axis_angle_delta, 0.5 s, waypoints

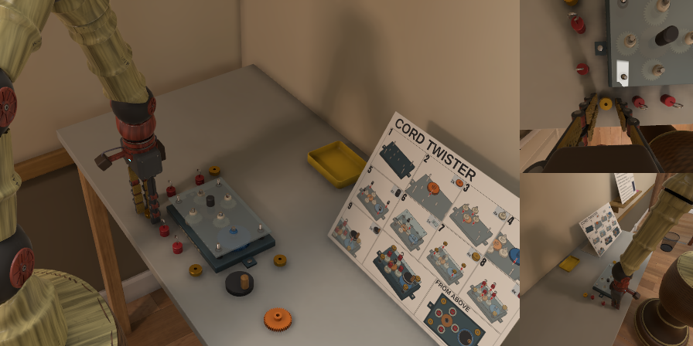R 378 341 23, 1 1 -100, 5 -100 -1, 36. Base. Camera 42 -740 1034, 38 67 -64, 87 -50 -1

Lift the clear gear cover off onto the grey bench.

position: 0.7 -0.5 4.1; rotation: 0.57 0.08 0.82 0.1; gripper: 3.0
base: 0.0 0.0 0.0
